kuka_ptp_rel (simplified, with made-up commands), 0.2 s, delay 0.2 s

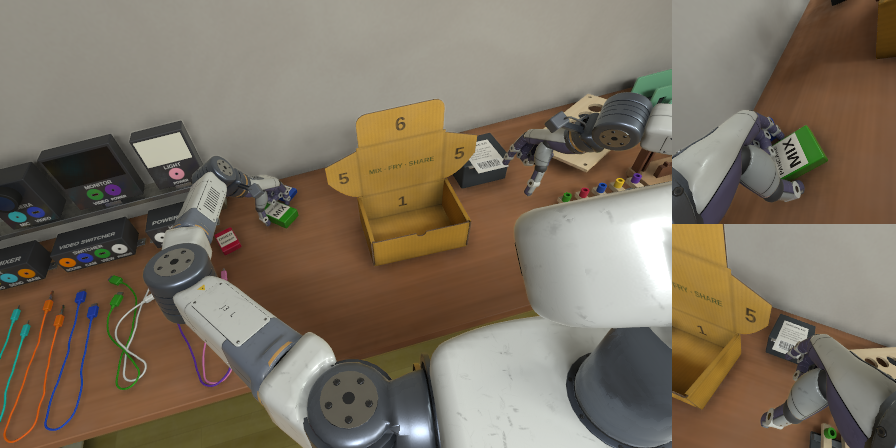R joints 100 52 -99 106 79 -47 59, 590 -134 136, -5 37 -93, 99 16 1, 59, tips 15 -3 125, 15 97 126, 6 44 74, -10 41 66, -22 40 59. L joints 83 53 -93 50 123 -56 -48, 673 434 18, -5 -8 -100, -82 57 0, 45, tips 15 -6 124, 15 -88 125, 6 -44 75, -10 -41 66, -21 -39 59. Torso joints 589. Base. Camera -57 184 736, 68 10 -73, -1 -99 -14

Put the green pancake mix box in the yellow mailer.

R: GRIP(58.1)
L: GRIP(37.4)
L: SET_thumb({thumb_x 0.0, thumb_y -4.9, thumb_z 0.0})
L: SET_index({index_x 0.0, index_y 4.8, index_z 0.0})
